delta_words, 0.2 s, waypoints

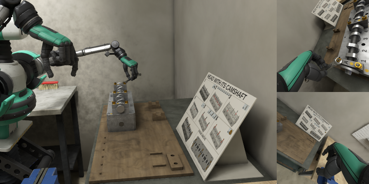R -222 125 722, 0 100 0, 100 0 7, 30, tips 15 16 125, 15 78 126, 6 44 74, -10 40 66, -22 39 59. L -59 325 1555, 7 100 6, -81 2 59, 8, tips 14 -34 125, 23 -57 125, 5 -58 124, -10 -43 56, -22 -42 51. Base. Camera 1341, -1 26 97, 100 5 0

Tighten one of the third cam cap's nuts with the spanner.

R right 0 open 1t500500500m500500500r500500500l500500500 L left 4 away 3 ccw 4 close 8t504478492i499508497m500509495r500500500l500500500 B500500500
